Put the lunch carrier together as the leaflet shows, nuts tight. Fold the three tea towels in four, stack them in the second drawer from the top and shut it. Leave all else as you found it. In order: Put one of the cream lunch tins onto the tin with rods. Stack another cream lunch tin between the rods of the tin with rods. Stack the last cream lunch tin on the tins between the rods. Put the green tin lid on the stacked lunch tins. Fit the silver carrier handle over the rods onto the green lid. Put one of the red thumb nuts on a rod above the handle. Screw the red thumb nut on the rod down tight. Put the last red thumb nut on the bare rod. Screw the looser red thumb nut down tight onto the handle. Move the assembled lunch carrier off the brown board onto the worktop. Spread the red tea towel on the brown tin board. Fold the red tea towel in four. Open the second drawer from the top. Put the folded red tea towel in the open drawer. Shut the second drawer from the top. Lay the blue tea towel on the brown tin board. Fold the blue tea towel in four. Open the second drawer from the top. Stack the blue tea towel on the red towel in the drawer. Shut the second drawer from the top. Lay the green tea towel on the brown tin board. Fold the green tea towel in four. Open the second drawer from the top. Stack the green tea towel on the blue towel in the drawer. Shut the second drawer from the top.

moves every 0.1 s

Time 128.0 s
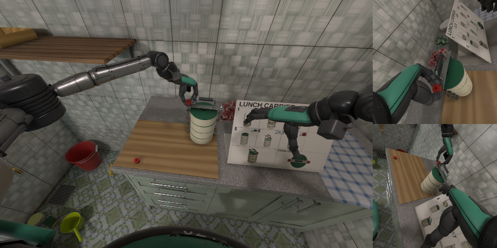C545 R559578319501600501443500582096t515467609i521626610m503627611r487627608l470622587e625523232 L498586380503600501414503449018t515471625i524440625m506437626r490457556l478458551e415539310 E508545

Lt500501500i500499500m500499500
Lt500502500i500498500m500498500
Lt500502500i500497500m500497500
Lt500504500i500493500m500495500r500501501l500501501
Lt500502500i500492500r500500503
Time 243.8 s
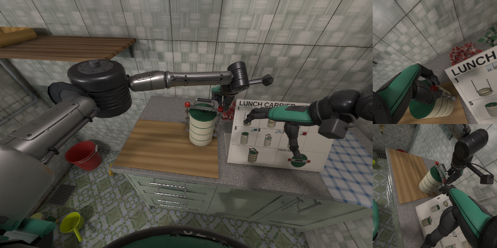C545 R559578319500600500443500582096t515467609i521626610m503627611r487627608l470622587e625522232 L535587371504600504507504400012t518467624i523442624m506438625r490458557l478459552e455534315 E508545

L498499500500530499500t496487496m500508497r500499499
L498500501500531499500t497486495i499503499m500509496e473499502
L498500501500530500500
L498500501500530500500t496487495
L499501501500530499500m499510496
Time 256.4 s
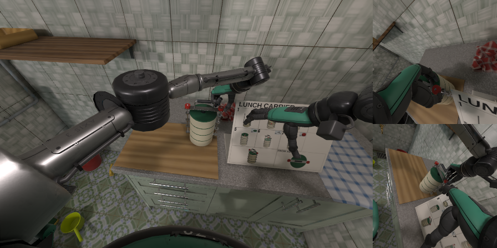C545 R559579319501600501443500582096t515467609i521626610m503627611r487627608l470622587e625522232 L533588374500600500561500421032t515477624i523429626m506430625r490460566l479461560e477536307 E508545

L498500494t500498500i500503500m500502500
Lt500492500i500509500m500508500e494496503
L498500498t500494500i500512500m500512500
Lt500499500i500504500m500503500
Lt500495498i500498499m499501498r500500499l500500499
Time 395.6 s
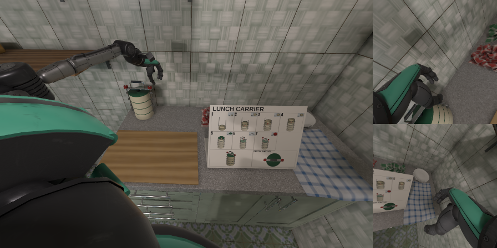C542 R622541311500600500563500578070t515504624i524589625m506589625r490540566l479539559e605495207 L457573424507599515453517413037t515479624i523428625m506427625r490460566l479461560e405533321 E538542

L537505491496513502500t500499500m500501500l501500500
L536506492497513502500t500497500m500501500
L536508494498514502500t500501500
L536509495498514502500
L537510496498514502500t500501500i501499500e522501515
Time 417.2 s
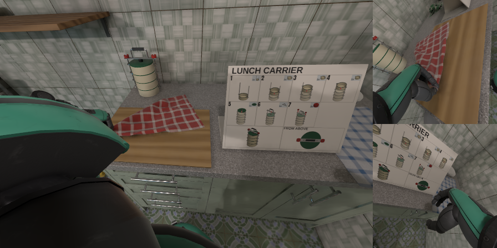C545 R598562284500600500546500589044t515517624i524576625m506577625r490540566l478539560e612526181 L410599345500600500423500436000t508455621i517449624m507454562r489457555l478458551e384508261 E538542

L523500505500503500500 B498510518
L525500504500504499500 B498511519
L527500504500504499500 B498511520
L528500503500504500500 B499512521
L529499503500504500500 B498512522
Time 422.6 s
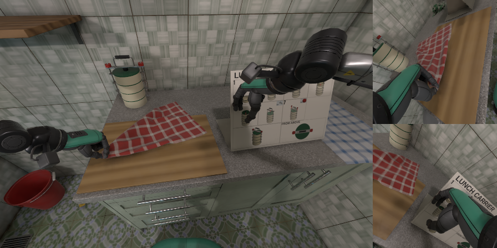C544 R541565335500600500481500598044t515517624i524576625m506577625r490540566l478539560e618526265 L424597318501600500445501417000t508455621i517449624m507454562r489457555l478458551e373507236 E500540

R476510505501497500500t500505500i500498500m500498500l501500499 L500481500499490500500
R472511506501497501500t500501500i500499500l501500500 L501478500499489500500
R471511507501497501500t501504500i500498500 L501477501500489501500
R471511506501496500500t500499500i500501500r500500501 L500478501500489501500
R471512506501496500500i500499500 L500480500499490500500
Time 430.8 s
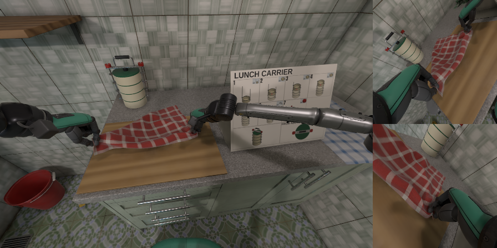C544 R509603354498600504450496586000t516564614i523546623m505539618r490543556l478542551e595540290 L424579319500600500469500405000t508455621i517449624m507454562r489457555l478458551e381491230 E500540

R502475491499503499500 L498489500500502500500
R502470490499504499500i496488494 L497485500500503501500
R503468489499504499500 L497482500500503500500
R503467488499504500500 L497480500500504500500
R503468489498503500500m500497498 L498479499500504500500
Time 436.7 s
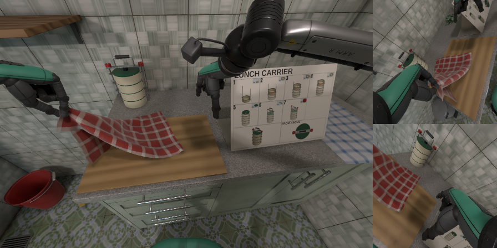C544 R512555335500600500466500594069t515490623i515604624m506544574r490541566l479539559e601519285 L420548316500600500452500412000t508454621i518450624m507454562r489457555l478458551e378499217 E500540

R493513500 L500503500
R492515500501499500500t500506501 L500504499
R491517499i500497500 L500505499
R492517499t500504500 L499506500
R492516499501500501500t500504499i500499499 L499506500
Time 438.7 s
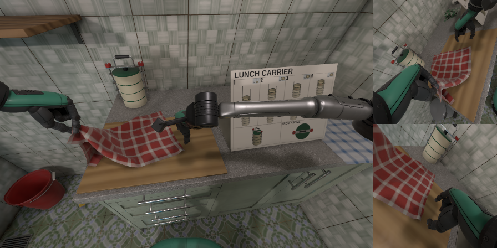C544 R494590334499600504463496593034t515519624i515592627m506544573r490540565l479539559e588533296 L419562316500600500453500412000t508454621i518450624m507454562r489457555l478458551e377500218 E500540

R497506500t500501500i500496498m500500501
R498503500t500501500i500491499
Rt500501500i500489500
R500500500500499500500t500501500i500487500
Rt500502500i500488500
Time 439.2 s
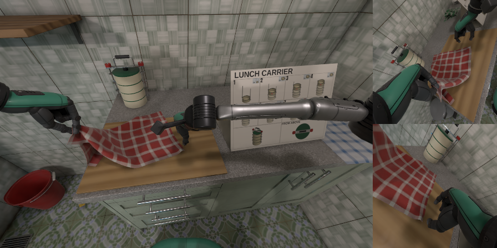C544 R493591334499600504463496593025t515520624i515578625m506544574r490540566l479539560e587534296 L419562316500600500453500412000t508454621i518450624m507454562r489457555l478458551e377500218 E500540

Ri500495500
Ri500495500
Rt501507499i501492499m500500499r500501499l500500499
Rt500501500i500498500m500500501
R500500500t500506499i500494499m500500499
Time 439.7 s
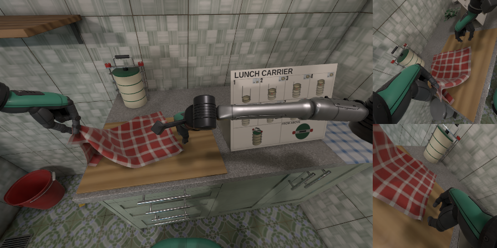C544 R493591334499600504463496593017t515525624i516570625m506543574r490541566l479539559e587534296 L419562316500600500453500412000t508454621i518450624m507454562r489457555l478458551e377500218 E500540

R499502500t499497501i499502501m500500501
R496506500500499500500t500498500r500500501l500500501
R494509500500498500500
R492513500500497500500t500499500i500500499
R490515500500497500500i500499499
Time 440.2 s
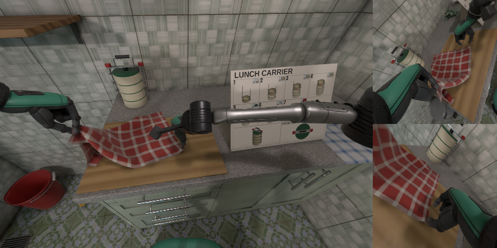C544 R490596334499600504460496591019t515523624i515570625m506543574r490541566l479539560e586536297 L419562316500600500453500412000t508454621i518450624m507454562r489457555l478458551e377500218 E500540

R490515501500497500500i500499500
R493513500500497500500t500501500
R496510500
R497507500
R499506500
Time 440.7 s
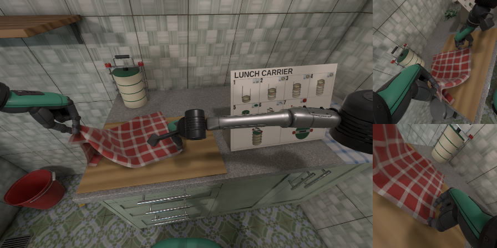C544 R487602335499600504457496590018t515524624i515570626m506543574r490541566l479539560e582539298 L419562316500600500453500412000t508454621i518450624m507454562r489457555l478458551e377500218 E500540

R500507500
R500506500
R500505500
R500504500
R500503500
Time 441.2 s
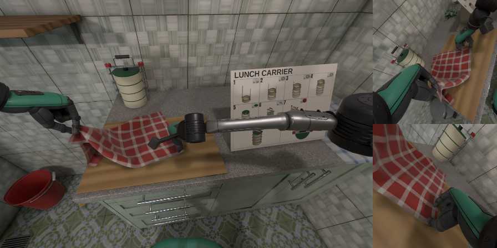C544 R487605335499600504457496590018t515524624i515570626m506543574r490541566l479539560e582541298 L419562316500600500453500412000t508454621i518450624m507454562r489457555l478458551e377500218 E500540

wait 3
R501503500
hold
R501505500t500500501
R501506500
hold
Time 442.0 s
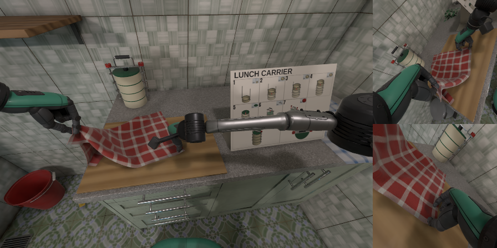C544 R487605335499600503457496590017t515524625i515570626m506543574r490541566l479539560e582541299 L419562316500600500453500412000t508454621i518450624m507454562r489457555l478458551e377500218 E500540

R501507500
hold
R501507501500500500500
hold
hold
R501505500499500499500
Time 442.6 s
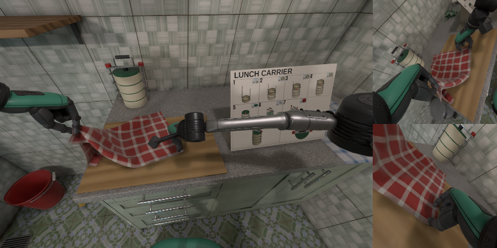C544 R487605335499600503457497590017t515524625i515570626m506543574r490541566l479539560e582541299 L419562316500600500453500412000t508454621i518450624m507454562r489457555l478458551e377500218 E500540

R501503500497500499500t501501500i500498500
R500502501t500501500
hold
hold
Ri500498500
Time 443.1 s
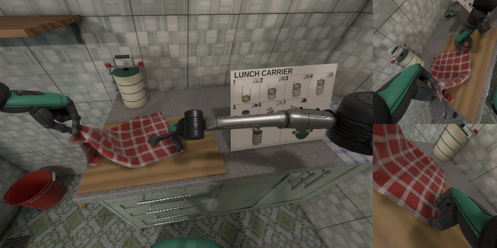C544 R487605335500600500457500590017t515524625i515569626m506543574r490541566l479539560e581540299 L419562316500600500453500412000t508454621i518450624m507454562r489457555l478458551e377500218 E500540

Rt501507499i501493499m500500499r500500499l500500499
Rt501511497i501489497m500500497r500500497l500500497
Rt501514497i501487497l501500497
Rt501513497i501490497m500500497r500500497
Rt501512497i501490497m500500497r500500497l501501498
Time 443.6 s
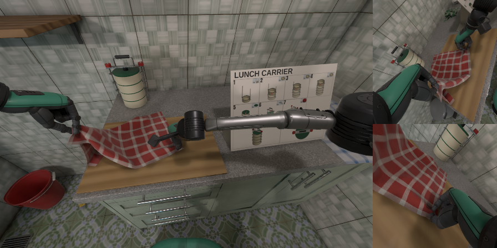C544 R487605335500600500457500590000t516536622i517555623m507543571r490540563l479539557e581540299 L419562316500600500453500412000t508454621i518450624m507454562r489457555l478458551e377500218 E500540

R500500500t501511497i502491497m500500497l501500498
Rm500500497r500500497l500500498 L500500500
Rt501511497i501491497m500500497r500500497l500500498
Rt501510497i501491497m500500497l500500498
Rt501513495i502487495m500500497r500501497l500501498
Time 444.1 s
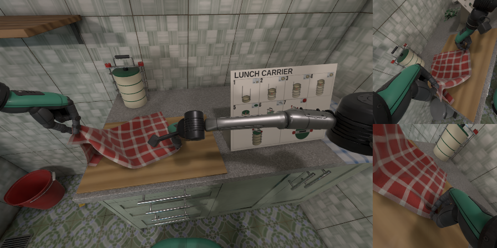C544 R487605335500600500457499590000t515539622i517554623m507544566r491540559l479540554e581540299 L419562316500600500453500412000t508454621i518450624m507454562r489457555l478458551e377500218 E500540

Rt503525488i505476488l500501498
Rt504530485i506472484m500501498
Rt504531484i506471483m500501498r499501499l500501498
Rr499501499
Rt504532483i506470482
Ri507469482r500501499
hold
Rr500501499
Rt505533482i507468481
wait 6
R501500500
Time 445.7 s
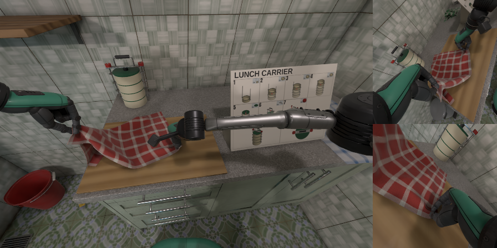C544 R487605335499600500457499590000t516540623i517554624m507545563r490543556l478542551e581540299 L419562316500600500453500412000t508454621i518450624m507454562r489457555l478458551e377500218 E500540

R501499500
R500497500
R500494500
R500492500
R500492500t505534482
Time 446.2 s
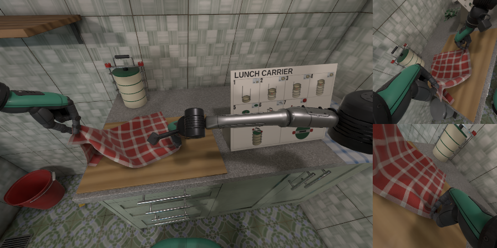C544 R487602335500600500457500590000t515539623i517553624m507545563r490543556l478542551e582539298 L419562316500600500453500412000t508454621i518450624m507454562r489457555l478458551e377500218 E500540

R500494500
hold
R500499500i507468480
R500499500
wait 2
R501497499 L500499500
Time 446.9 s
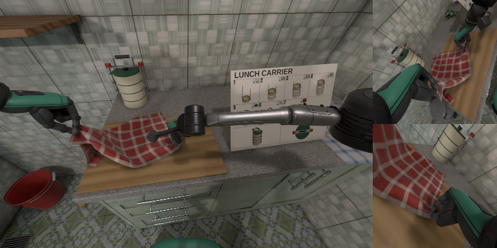C544 R487601335500600500457499590000t515540623i517554624m507545563r490543556l478542551e582538299 L419562316500600500453500412000t508454621i518450624m507454562r489457555l478458551e377500218 E500540

R503494499 L500498500
R506488499500501499500 L500497500
R508482499500502499500e506487498 L500495499
R509477498500502500500 L501493499500501500500
R511474497500502500500 L501492499
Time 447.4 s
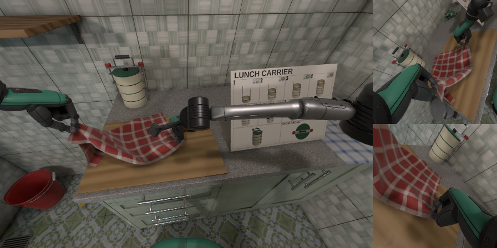C544 R490593334500600501459499591000t515540623i517554624m507545563r490543556l478542551e585534297 L419561316500600500452500412000t508454621i518450624m507454562r489457555l478458551e377500217 E500540

R512473497500502500500 L500491499
R511473498499502500500 L500489499
R511473498499503500500 L500487499500501500500
R512473498 L500487499e502498498
R511472497500502500500 L500486499500501500500
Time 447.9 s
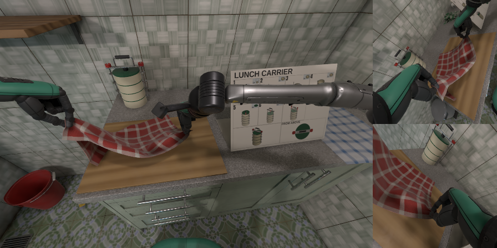C544 R497579333500600500463500593000t515540623i517554624m507545563r490543556l478542551e591527294 L419555315500600500451500413000t508454621i518450624m507454562r489457555l478458551e378500216 E500540

R511473497500503499500 L500486498
R511473497 L500486499500501500500
R510472497500502500500 L500486499
R510472497500502500500 L500486499500501500500
R510473497500503500500 L500486499
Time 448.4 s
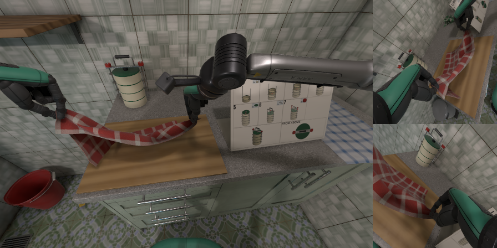C544 R502564331500600500467500594000t515540623i517554624m507545563r490543556l478542551e595521291 L419547314500600500450500414000t508454621i518450624m507454562r489457555l478458551e378500215 E500540

R510473496 L500487499499501500500
R509472496499502500500 L500486499500501500500
R509472496499503500500 L500486499500501500500
R509473495 L500486499500501500500
R509472495500502499500 L500488499500501500500e501497501
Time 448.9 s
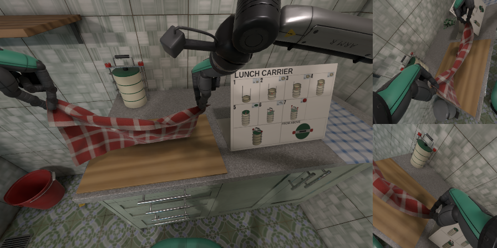C544 R507549329500600500471500596000t515540623i517554624m507545563r490543556l478542551e598516287 L420540314500600500448500414000t508454621i518450624m507454562r489457555l478458551e377501216 E500540

R509472496500502499500 L500489499
R509472496500502500500 L500490499500501500500
R509473496500502500500 L500492499
R508476496500502500500e502488493 L500493500
R506479497500502500500 L500494500
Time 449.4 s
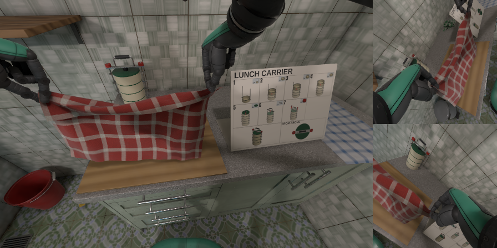C544 R512535327500600500475500597000t515540623i517554624m507545563r490543556l478542551e599510284 L420535313500600500447500415000t508454621i518450624m507454562r489457555l478458551e377500216 E500540

R505485498
R503490499 L500497499
R501496499
hold
R500500500
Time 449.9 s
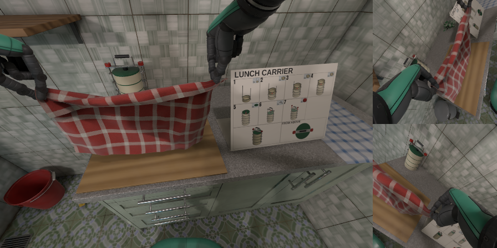C544 R514530326500600500476500597000t515540623i517554624m507545563r490543556l478542551e599508283 L420533313500600500447500415000t508454621i518450624m507454562r489457555l478458551e377500216 E500540

hold
R500500500500501500500
L500500500
hold
hold
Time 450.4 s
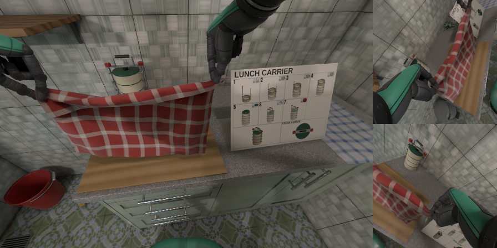C544 R514530326500600500477500597000t515540623i517554624m507545563r490543556l478542551e599508283 L420533313500600500447500415000t508454621i518450624m507454562r489457555l478458551e377500216 E500540

hold
hold
hold
hold
hold
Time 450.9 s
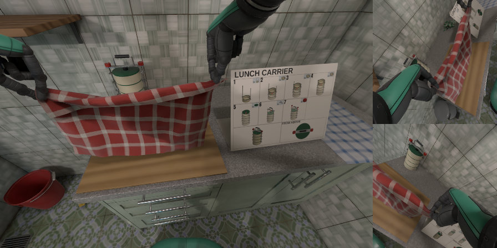C544 R514530326500600500476500597000t515540623i517554624m507545563r490543556l478542551e599508283 L420533313500600500447500415000t508454621i518450624m507454562r489457555l478458551e377500216 E500540

hold
hold
hold
hold
hold
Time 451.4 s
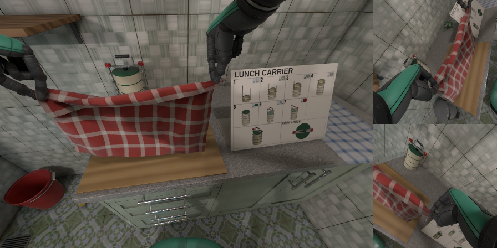C544 R514530326500600500476500597000t515540623i517554624m507545563r490543556l478542551e599508283 L420533313500600500447500415000t508454621i518450624m507454562r489457555l478458551e377500216 E500540

hold
hold
hold
hold
hold
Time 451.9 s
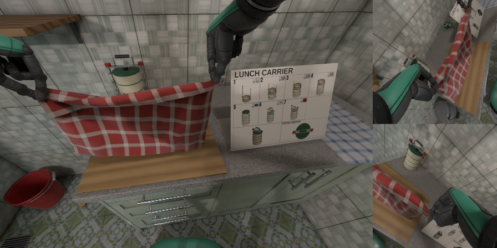C544 R514530326500600500476500597000t515540623i517554624m507545563r490543556l478542551e599508283 L420533313500600500447500415000t508454621i518450624m507454562r489457555l478458551e377500216 E500540

hold
hold
hold
R500501501 L500501501
R500503503 L499504503500501501500
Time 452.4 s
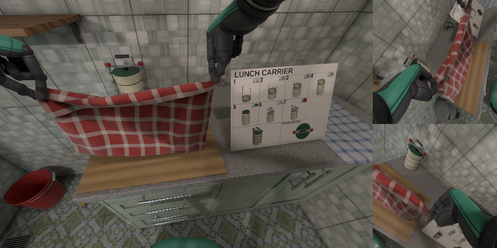C544 R514530326500600500476500597000t515540623i517554624m507545563r490543556l478542551e599508283 L420534313500600500447500415000t508454621i518450624m507454562r489457555l478458551e377500216 E500540

R499507505 L498507505
R497511507500501500500 L497510507500501500500
R496514509 L497513509
R496515511500502500500 L496515511500501500500e497502508
R497515512 L496515512501502500500e497502509
